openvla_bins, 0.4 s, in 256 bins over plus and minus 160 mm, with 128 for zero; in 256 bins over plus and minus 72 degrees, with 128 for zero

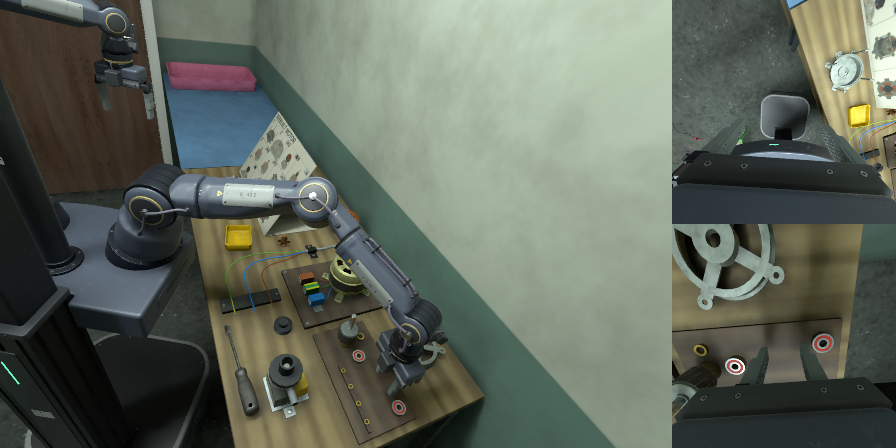R 119 360 793, -19 77 61, 40 63 -66, 44. L -581 -320 958, -18 77 61, 98 19 4, 110. Base. Camera 780, 18 -77 -61

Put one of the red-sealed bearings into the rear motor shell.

124 108 122 126 137 136 103 128 128 128 128 128 128 255 128 128 128
